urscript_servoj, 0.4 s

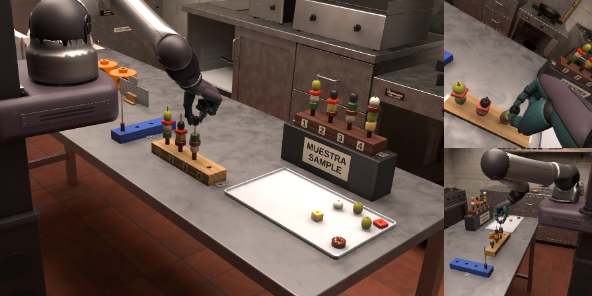R joints -53 82 -69 138 137 85 -96, 401 20 146, -2 21 -98, 99 11 0, 7, tips 15 31 124, 15 61 125, 7 45 62, -10 42 56, -22 42 51. Torso joints 858. Base. Camera -319 -1090 657, 54 74 -41, 82 -57 5
servoj([-0.9251, 1.4271, -1.2114, 2.4167, 2.3899, 1.4843, -1.6750])
rq_move(237)
set_thumb([0.015, 0.031, 0.124])
set_index([0.015, 0.061, 0.125])
set_middle([0.007, 0.045, 0.062])
set_ring([-0.010, 0.042, 0.056])
set_little([-0.022, 0.042, 0.051])
set_torso([0.858])
set_base([0.000, 0.000, 0.0000])

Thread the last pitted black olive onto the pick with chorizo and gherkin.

servoj([-0.9106, 1.4812, -1.1320, 2.3946, 2.4800, 1.4802, -1.6970])
rq_move(255)
set_thumb([0.015, 0.039, 0.122])
set_index([0.017, 0.052, 0.122])
set_ring([-0.011, 0.042, 0.056])
set_little([-0.021, 0.041, 0.052])
